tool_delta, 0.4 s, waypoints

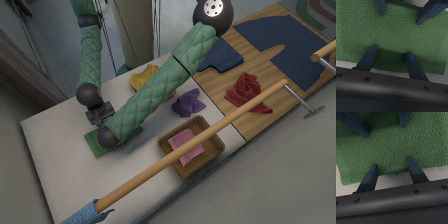R -242 775 284, 15 96 -23, -84 0 -54, 59. L -200 777 219, -15 96 24, 84 -1 54, 60. Base. Camera 798, 5 91 42, 100 -5 0

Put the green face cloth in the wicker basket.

R500499503500500500496 L499500502500500500495
